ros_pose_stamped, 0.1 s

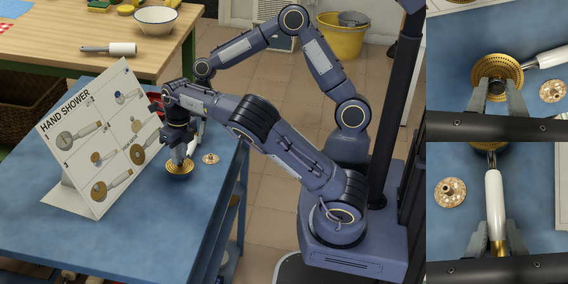R 536 -69 19, 0 53 -85, 100 0 0, 26. L 536 87 59, 0 0 -100, -40 -92 0, 24. Base. Camera 131 1280 1030, 20 -78 -59, -97 -26 1
right_pose: {position: {x: 0.5356, y: -0.0691, z: 0.0188}, orientation: {x: -0.678, y: -0.681, z: -0.195, w: 0.196}}
right_gripper: {position: 0.0256}
left_pose: {position: {x: 0.5359, y: 0.0871, z: 0.0592}, orientation: {x: -0.979, y: 0.205, z: -0.002, w: 0.001}}
left_gripper: {position: 0.0237}
base: {forward: 0.0000, left: 0.0000, turn_left: 0.000}

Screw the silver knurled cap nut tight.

right_pose: {position: {x: 0.5355, y: -0.0690, z: 0.0189}, orientation: {x: -0.678, y: -0.682, z: -0.194, w: 0.196}}
right_gripper: {position: 0.0001}
left_pose: {position: {x: 0.5357, y: 0.0877, z: 0.0575}, orientation: {x: -0.980, y: 0.200, z: -0.002, w: 0.001}}
left_gripper: {position: 0.0347}
